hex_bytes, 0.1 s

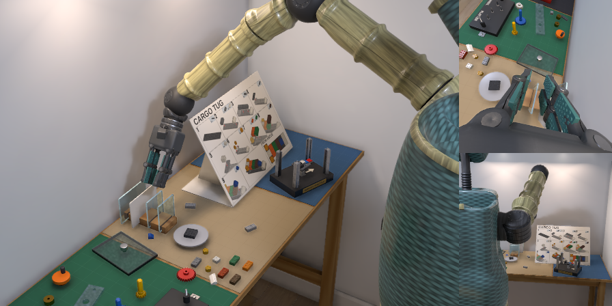R -211 951 1438, -30 79 -53, -86 1 51, 26. Base. Camera 1116, 0 52 86, 100 0 0

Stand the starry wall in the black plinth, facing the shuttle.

7E78B183D80F80B7F6C38800800800
